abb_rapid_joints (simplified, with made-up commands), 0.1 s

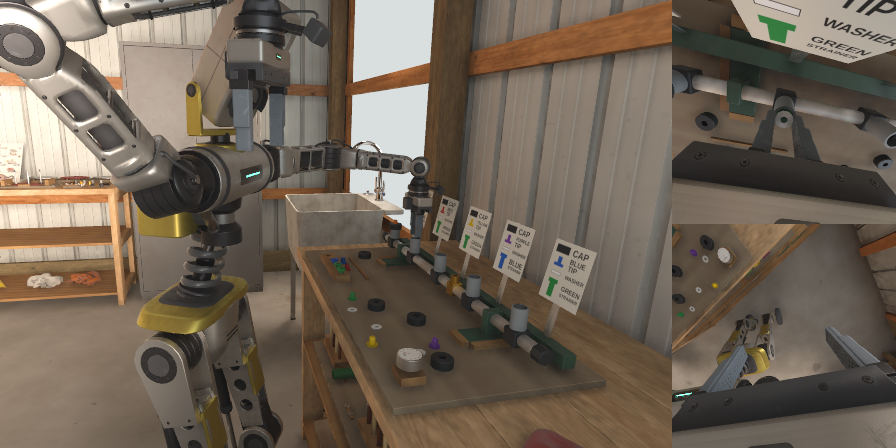R joints 17 137 17 108 -33 104 -154, 256 -312 467, 0 0 -100, 0 -100 0, 110. L joints 92 70 -96 74 92 -86 29, 457 499 148, 0 0 -100, 43 -90 0, 24. Torso joints 473. Base. Camera 482 -897 499, -19 95 -23, 98 21 2
T_ROB_R: MoveAbsJ [17.3,136.7,17.2,108.4,-33.4,103.6,-154.3], v10, fine, tool0;
T_ROB_R: g_MoveTo 110.0;
T_ROB_L: MoveAbsJ [91.8,70.3,-96.3,73.7,92.0,-85.8,28.6], v10, fine, tool0;
T_ROB_L: g_MoveTo 24.0;
Set_torso [472.5];
Set_base [0.0,0.0,0.0];

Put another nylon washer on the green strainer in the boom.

T_ROB_L: MoveAbsJ [91.3,70.3,-96.4,74.1,91.8,-85.2,28.9], v40, fine, tool0;
T_ROB_L: g_MoveTo 19.2;
Set_base [-0.3,0.0,0.0];
